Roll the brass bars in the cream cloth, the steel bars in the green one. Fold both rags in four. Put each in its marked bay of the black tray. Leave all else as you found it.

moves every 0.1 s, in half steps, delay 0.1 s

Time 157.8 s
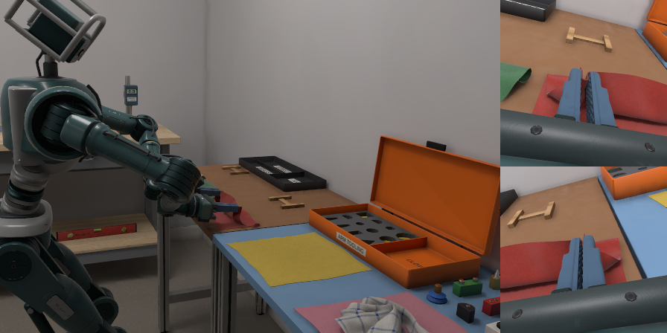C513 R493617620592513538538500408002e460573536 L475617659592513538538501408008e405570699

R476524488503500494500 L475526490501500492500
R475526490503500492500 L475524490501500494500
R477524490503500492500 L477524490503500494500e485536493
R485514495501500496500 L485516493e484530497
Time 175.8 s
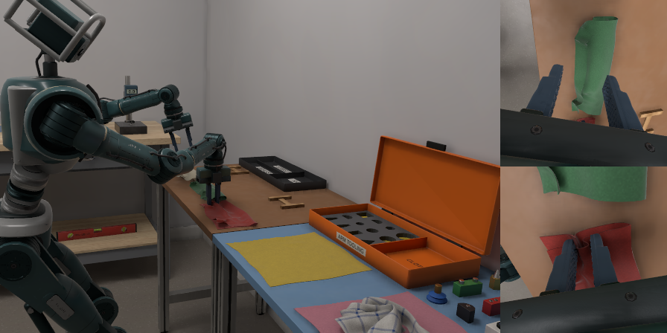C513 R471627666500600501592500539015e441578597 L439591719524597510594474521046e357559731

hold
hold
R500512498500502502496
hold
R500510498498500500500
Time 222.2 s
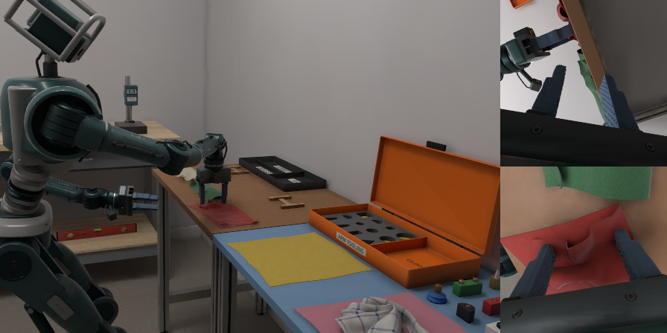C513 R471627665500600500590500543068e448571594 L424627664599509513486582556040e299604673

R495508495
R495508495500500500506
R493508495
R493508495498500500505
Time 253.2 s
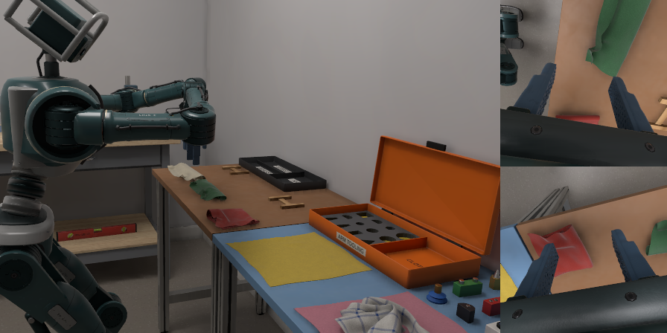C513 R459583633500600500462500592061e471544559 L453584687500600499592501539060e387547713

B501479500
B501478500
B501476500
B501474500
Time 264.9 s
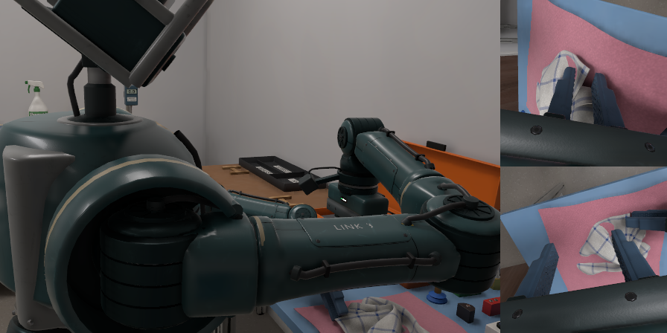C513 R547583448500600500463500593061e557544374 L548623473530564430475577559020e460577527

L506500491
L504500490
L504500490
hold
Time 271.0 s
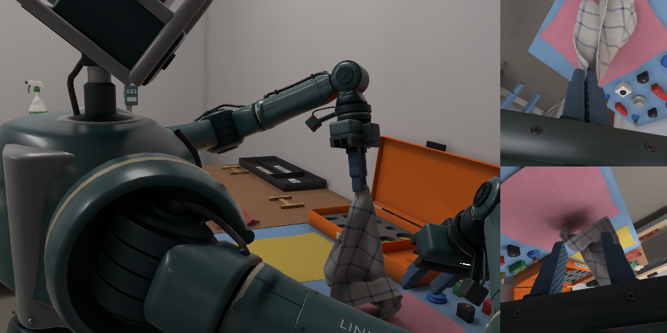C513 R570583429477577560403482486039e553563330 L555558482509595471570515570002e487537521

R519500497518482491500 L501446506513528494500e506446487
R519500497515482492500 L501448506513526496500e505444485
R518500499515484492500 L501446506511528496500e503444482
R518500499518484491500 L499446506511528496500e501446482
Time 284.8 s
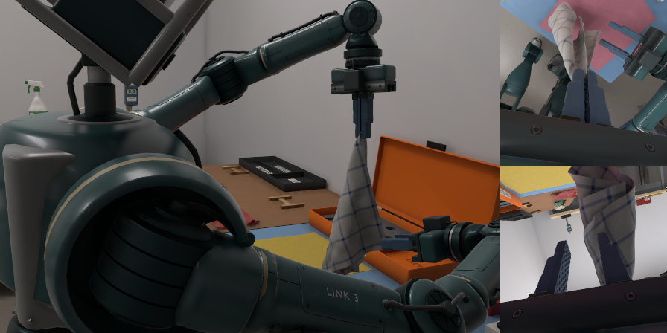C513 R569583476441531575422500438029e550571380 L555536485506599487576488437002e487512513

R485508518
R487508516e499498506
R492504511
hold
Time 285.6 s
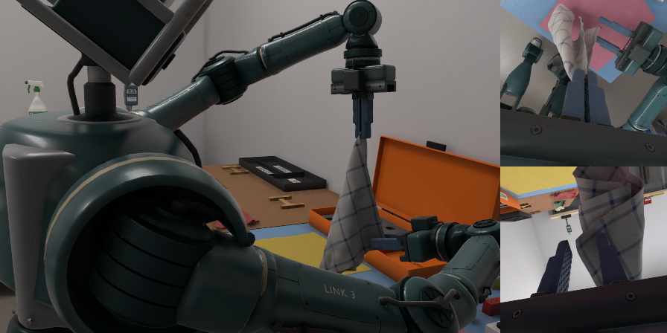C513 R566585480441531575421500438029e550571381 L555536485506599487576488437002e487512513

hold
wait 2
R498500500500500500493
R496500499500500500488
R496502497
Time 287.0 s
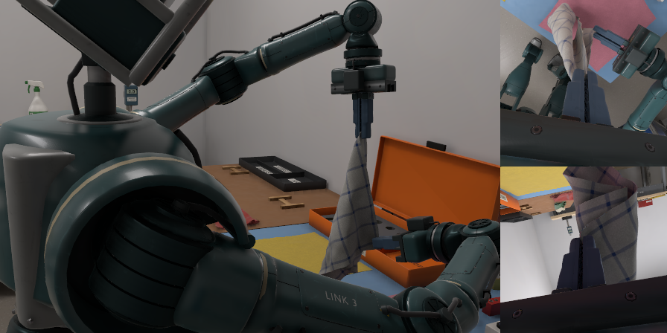C513 R564585479442532575421500439004e550573378 L555536485506599487576488437002e487512513

R500500500500500500495
hold
hold
hold
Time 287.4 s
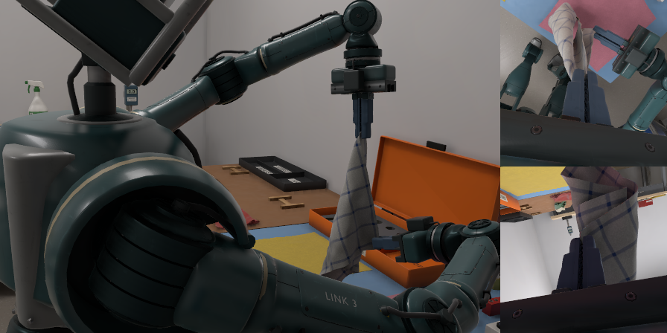C513 R564585479442532575421500439002e550573378 L555536485506599487576488437002e487512513

hold
hold
hold
hold
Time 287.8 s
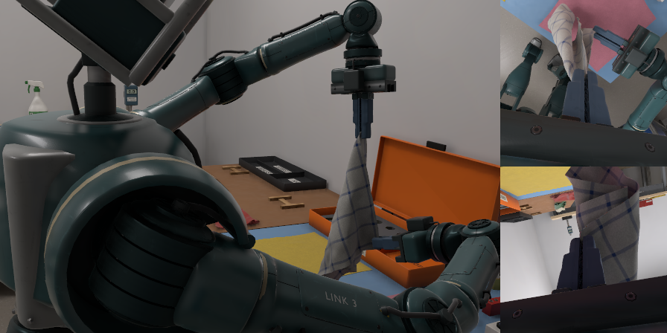C513 R564585479442532575421500439002e550573378 L555536485506599487576488437002e487512513

hold
hold
hold
hold
R505490483493504493500 L496502499498490502500
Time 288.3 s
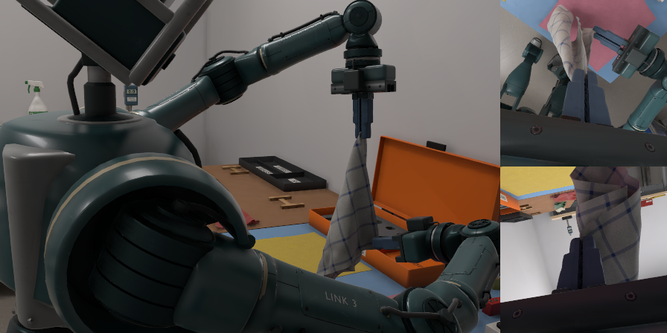C513 R564585479442532575421500439002e550573378 L555536485506599487576488437002e487512513

R509480467486508484500 L490504496496478501500
R511476459485510479500 L489504494493474503500
R509476459485510479500 L488506496493476503500
R510478461485510481500 L490506496493476503500e486498510
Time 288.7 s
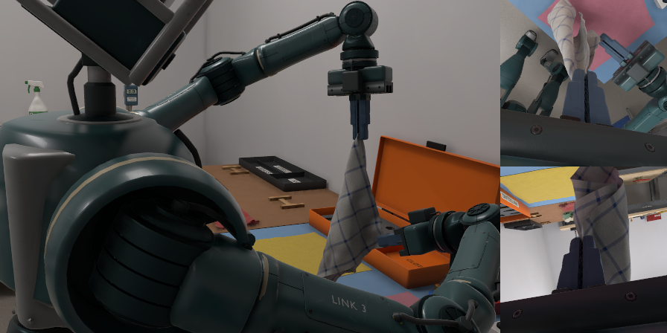C513 R566581473450543575418504443002e553571369 L553536484506599485584487448002e486513515

R510478463485510481500 L491506494493476503500
R510480463485510479500 L491506494494476501500
R509482467485508479500 L491508494496474501500
R509482469484504483500 L489508492497474504500
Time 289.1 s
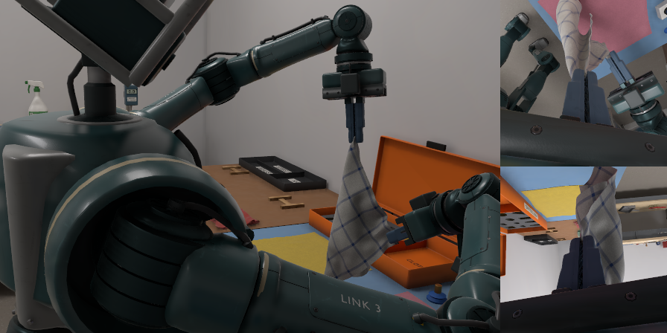C513 R568576464466560572414512450002e557564357 L551538483508598482593486467002e482513518

R509482471484498487500 L491510490499474506500
R508484473484494489500e509460495 L491512490501472506500
R506486475482494489500 L490514488501472504500
R506488477482494487500 L490514488501472504500
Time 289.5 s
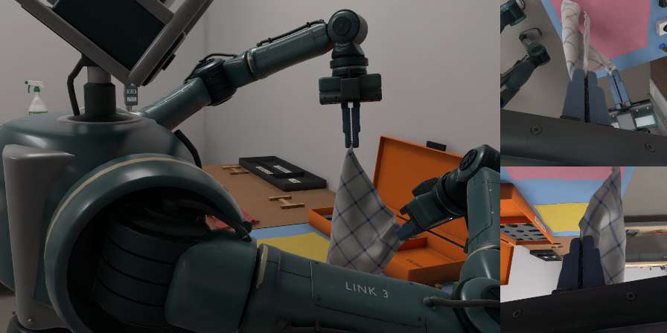C513 R570572457471572563417514447002e559556356 L549541481508598483599490488002e481513519

R508488477484494487500 L490512486501472506500
R508488477484494489500 L490512486501472506500e494492499
R506488477484492489500 L490514486501472504500e494490499
R506488479484492489500 L490514488501472504500
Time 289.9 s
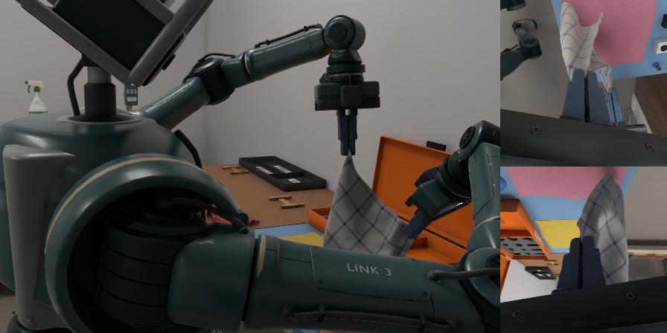C513 R572570452476582552420514441002e560550357 L547544478507599486599494509002e480512519

R506486479484494489500 L492514489501472504500
R508488477484494487500 L492514489501472506500
R508488477484494487500 L490514486501472506500
R506488477484494489500 L490514486503472505500
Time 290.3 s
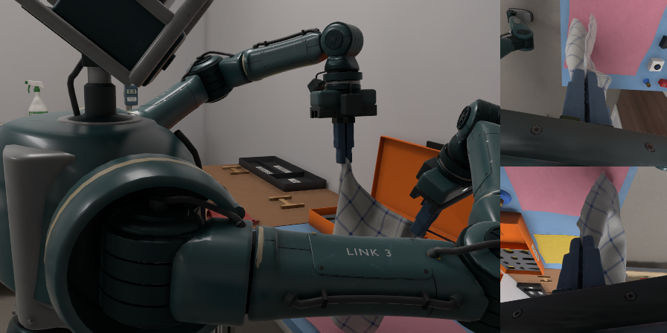C513 R573567447481590540425513435002e560544358 L545547475506599489595498530002e480512518

R506488477482494489500 L490514486503472505500
R505490481482494489500 L488514484501472506500
R505490485484492489500 L487514480501472506500
R505490485487488490500 L485512477501472504500e499486494
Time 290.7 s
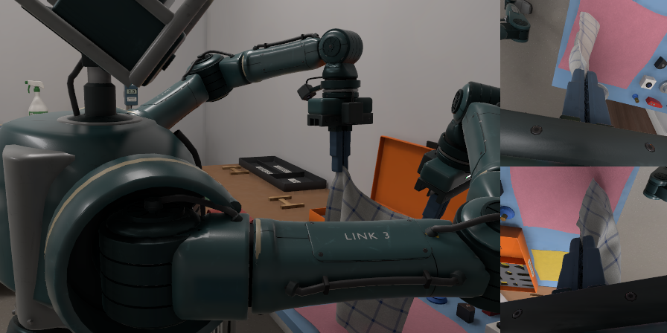C513 R575564442487595527429510430002e560538361 L542550472504600492586501550002e481511518

R505490485491484490500 L485512477502472502500
R502492488491482492500 L484512473504472503500
R501494492491480492500 L481514470504472503500
R501494494491480492500 L481514470502474502500
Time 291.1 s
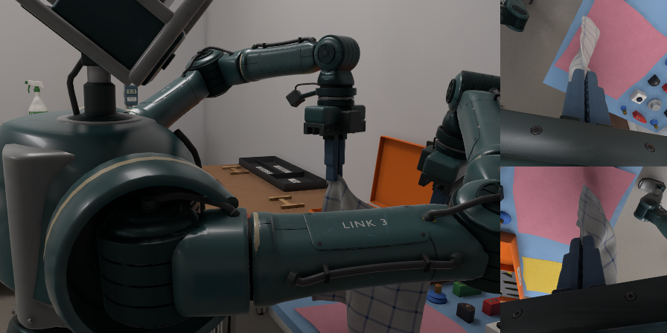C513 R575562439491598518439509421002e559535362 L539553466503600495574501568002e481508516

R499494494491482492500 L481514468502472502500
R499494494493482493500 L481512468504472503500
R501494492493480493500e497478504 L481512467504472503500
R501494494491480494500e494468501 L483512467503472505500
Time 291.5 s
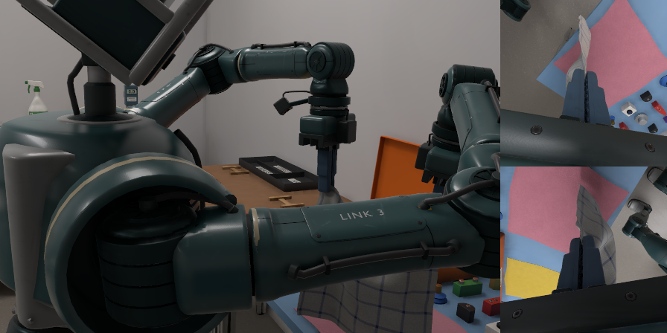C513 R575561438494599511452507413002e559532364 L534556459502600498558501582002e482506513

R501496496491480494500 L485510467503472505500
R503498496495478495500 L485510465502472502500e507480479
R503498496497478495500 L487510466500472500500
R503498496497476495500e496486497 L490508464500472500500
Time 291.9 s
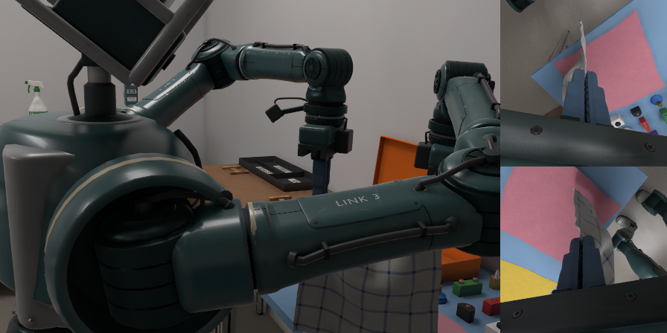C513 R576560437497600505466504406002e558529365 L531558451500600500538500592002e485502508

R500500500498474498500e496480499 L494506465500472500500
R502502500498474500500 L496504463500472500500
R504502499498474498500 L496504463498472500500
R502502498498476498500 L496506463498472500500
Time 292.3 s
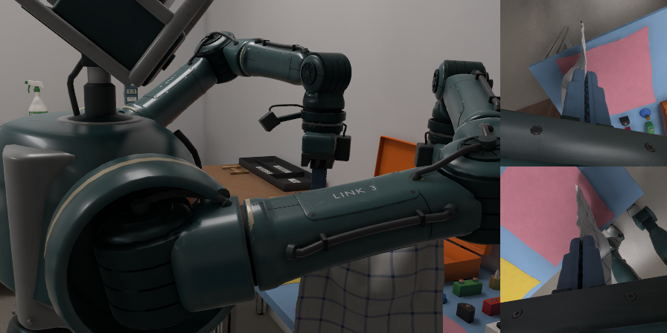C513 R576560436498600503486502401002e557527365 L530559443500600500518500598002e487499503

R502502498498476498500 L494506463500472500500
R504502501498474498500 L496504463500472500500
R502502500498476498500 L496504465500474498500
R500502500498486500500 L497502479500484500500
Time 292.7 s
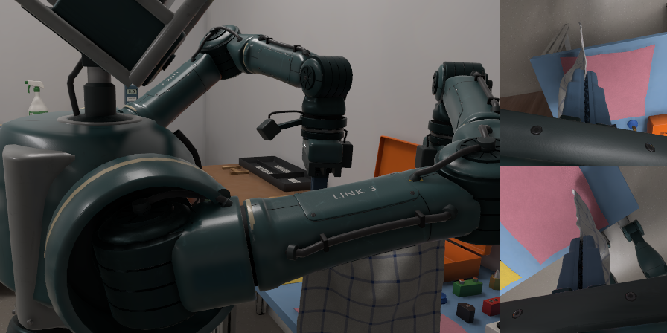C513 R577561436499600501505501400002e557527366 L529561435500600500496500600002e490496496

L499500494498494500500
Le496494497
L500500500500500500500
hold
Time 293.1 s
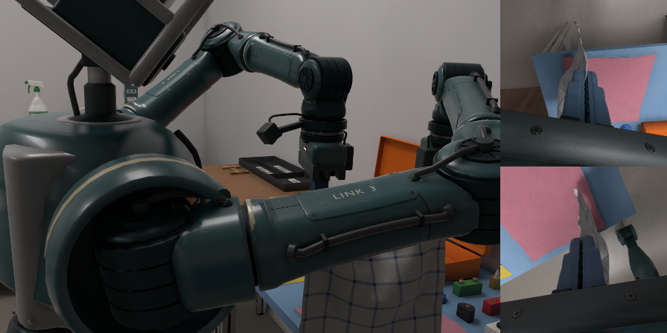C513 R577561436499600500509500400002e557527366 L528561433500600500491500600002e490496496

L500500500
hold
hold
hold
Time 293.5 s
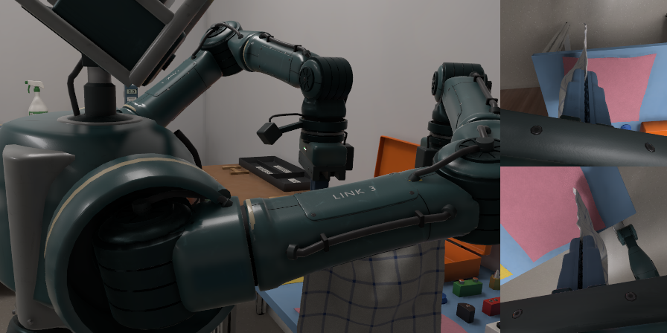C513 R577561436499600500509500400002e557527366 L528561433500600500491500600002e490496496

hold
hold
hold
hold
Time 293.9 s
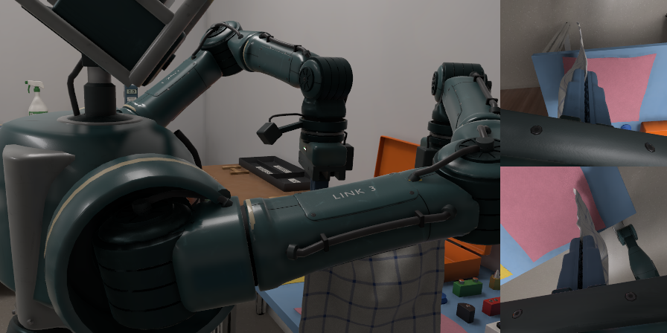C513 R577561436499600500509500400002e557527366 L528561433500600500491500600002e490496496

hold
hold
hold
hold
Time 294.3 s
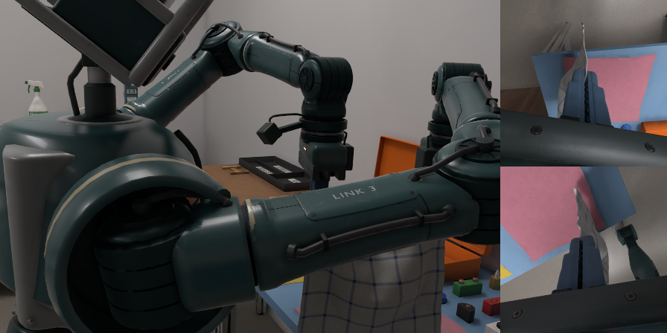C513 R577561436499600500509500400002e557527366 L528561433500600500491500600002e490496496

hold
hold
hold
hold
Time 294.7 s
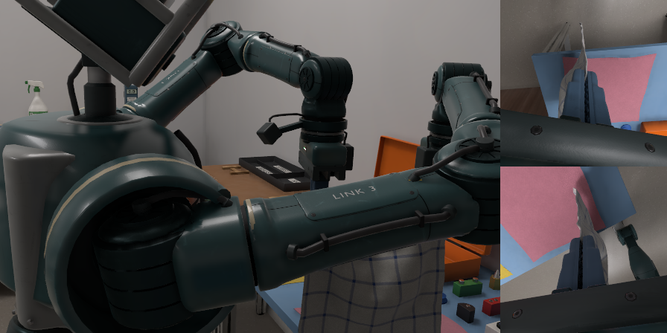C513 R577561436499600500509500400002e557527366 L528561433500600500491500600002e490496496

hold
hold
hold
hold
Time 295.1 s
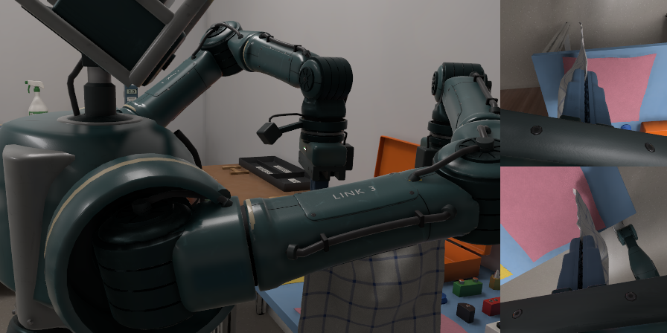C513 R577561436499600500509500400002e557527366 L528561433500600500491500600002e490496496

hold
hold
R510486502 L496488499
R518474501 L492474499
R520468501500498498500 L490468498
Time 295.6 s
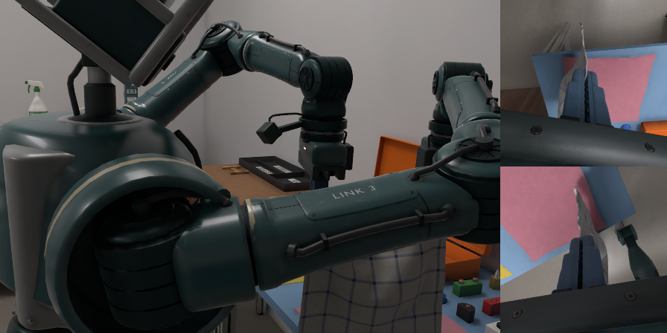C513 R578559436499600500509501400002e557526368 L528559433500600500491500600002e489495496

R522470504 L490470500502500500500
R522470504498500498500e489476518 L490470498
R520472501e489476516 L492474499e487484496
R512482500 L494484499
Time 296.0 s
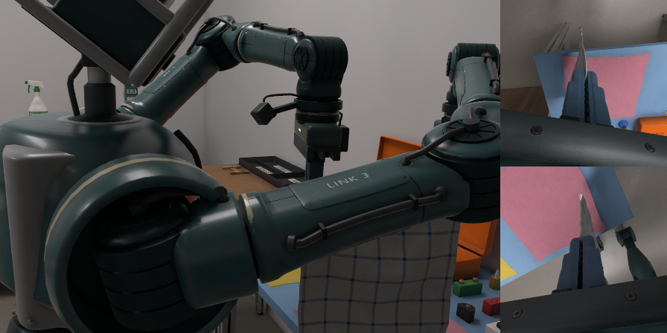C513 R583552437500600500509500400002e555521371 L526552433500600501491499600002e486492495

L498494500
L500500500
hold
hold
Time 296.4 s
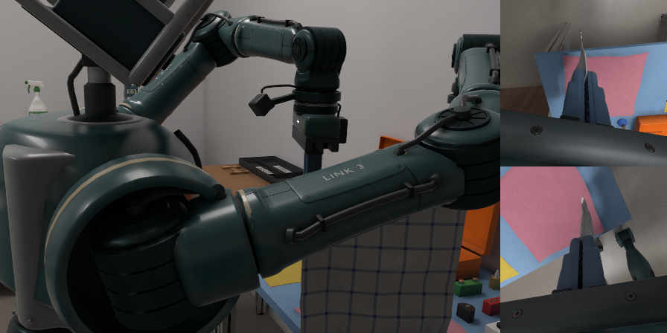C513 R584551437500600500509500400002e555520372 L525551433500600501491499600002e486492495

hold
hold
hold
hold
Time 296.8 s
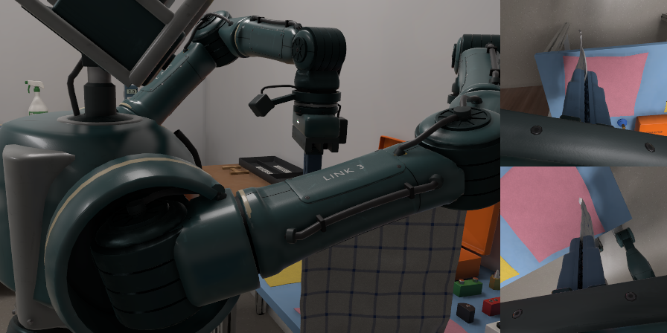C513 R584551437500600500509500400002e555521372 L525551433500600501491499600002e486492495

B500502500
B501504501
B501505502
B502507502
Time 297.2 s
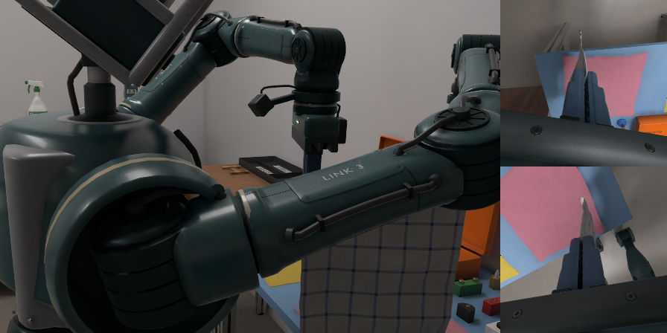C513 R584551438500600500509500400002e554521373 L525551434500600501491499600002e485492497

B502509502
B502511503
B503513503
B503515503
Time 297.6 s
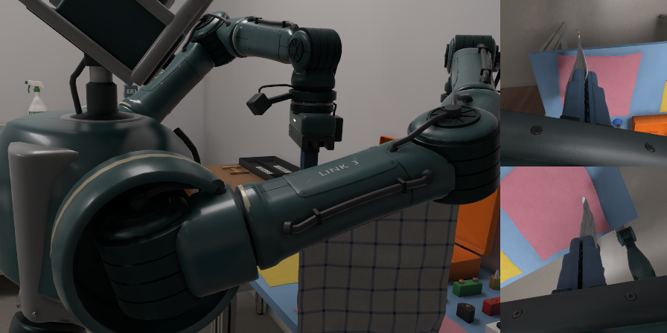C513 R583551443500600500510500400002e554521377 L524551438500600501490499600002e484492500

B503516504
B504517505
B505519505
B505521505
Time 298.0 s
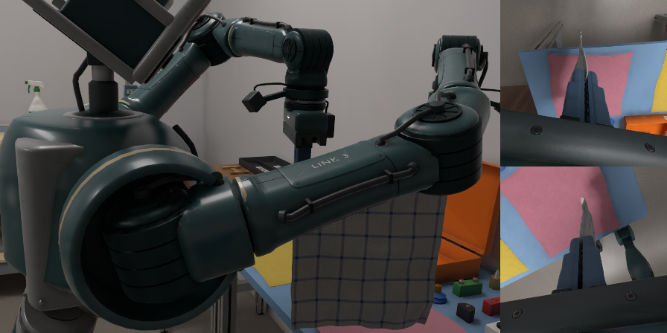C513 R581551453500600500511500401002e553521388 L522551447500600501489499599002e481492510

B505523506
B505524506
B505526506
B505527507
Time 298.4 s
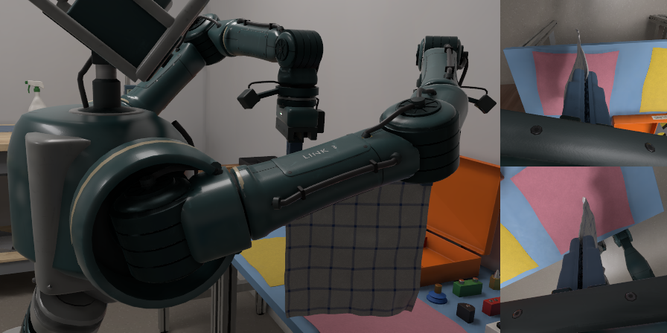C513 R578551466500600500513500401002e551521401 L520551459500600501487499599002e477492521

B506528507
B506529507
B507531508
B507532509
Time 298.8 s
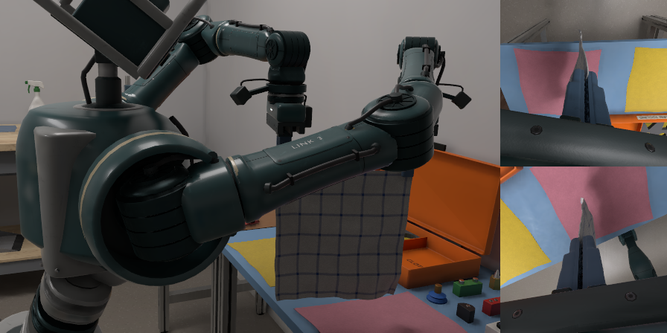C513 R574551481500600500515500401002e549521417 L516551473500600501485499599002e472492535

B507533509
B507534508
B507535508
B507536509
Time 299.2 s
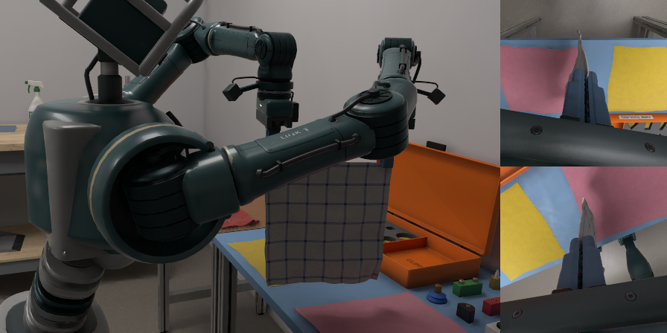C513 R569551499500600500518500402002e545521434 L511551490500600501482499598002e466492551

B508537510
B508538510
B508538509
B508538509
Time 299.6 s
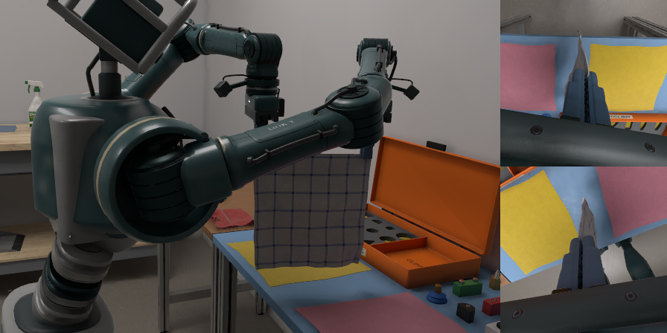C513 R563551520500600500521500402002e541521454 L506551509500600501479499598002e458492568

B508538510
B508539510
B508540510
B508540510
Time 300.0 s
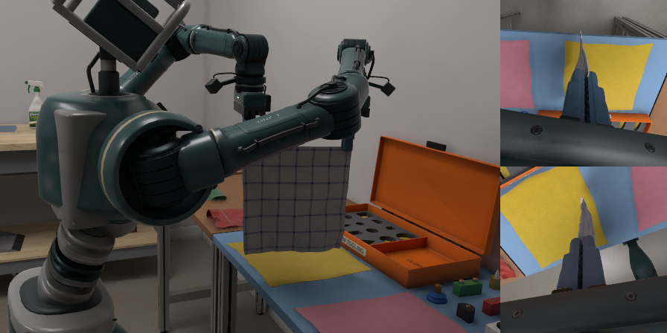C513 R556551541500600500524500403002e536521475 L499551528500600501476499597002e450492586

B509539510
B509539510
B508540510
B508541510
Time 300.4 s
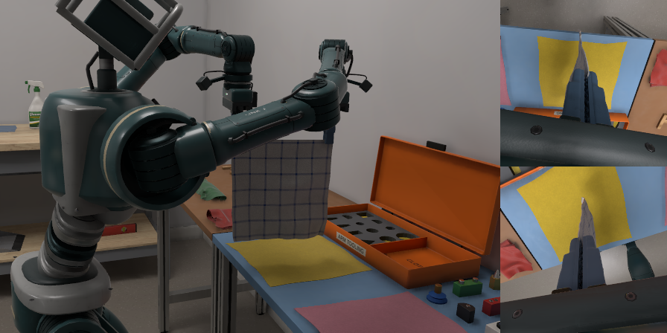C513 R549551562500600500527500404002e531521495 L492551547500600501473499596002e440492604

B508539510
B508539510
B508539510
B508539510
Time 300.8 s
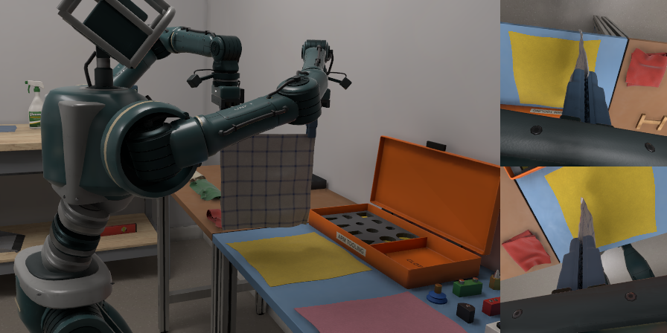C513 R540551582500600500530500405002e524521515 L484551566500600501470499596002e431492621

B508537510
B508537509
B508536509
B508536509
